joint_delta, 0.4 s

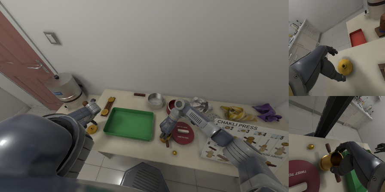R joints 16 53 -81 65 88 -94 -109, 383 -31 100, 0 -1 -100, -91 41 -1, 53, tips 14 12 125, 25 80 125, 7 81 125, -10 40 59, -21 40 53. L joints 99 63 -118 93 31 -92 135, 249 525 78, 0 0 -100, 53 -85 0, 88, tips 15 5 125, 24 -98 126, 6 -99 125, -10 -40 66, -21 -39 59. Torso joints 702. Base. Head 20 49. Camera 106 29 761, 62 23 -75, 35 -94 0

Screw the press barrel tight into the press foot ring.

R709372489681370672872485t505544487i497478495m499477493r500501497l500501498 L499500501499501500499501t500500500i500500500m500500500r500500500l500500500
